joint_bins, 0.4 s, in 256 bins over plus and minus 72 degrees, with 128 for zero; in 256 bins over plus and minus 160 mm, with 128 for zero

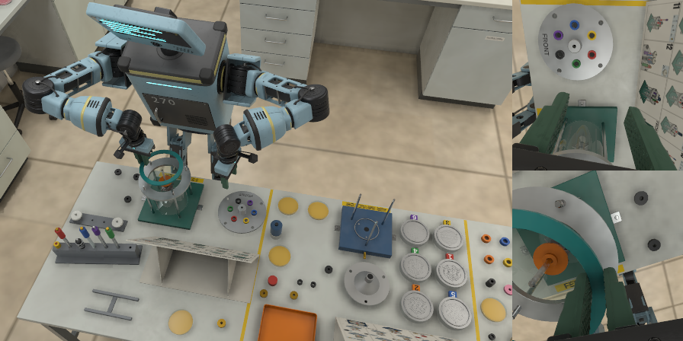R joints 122 26 -103 123 100 -77 100, 337 -65 260, -1 1 -100, -10 -99 -1, 14. L joints 140 60 -117 122 -74 84 -44, 384 282 316, 1 -1 -100, 98 -19 1, 56. Torso joints 485. Base. Camera 1203 547 1539, -58 -12 -81, -21 98 0

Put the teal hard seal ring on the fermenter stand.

122 125 123 128 119 131 131 0 128 128 128 128 128 128 128 130 128 128 128 128
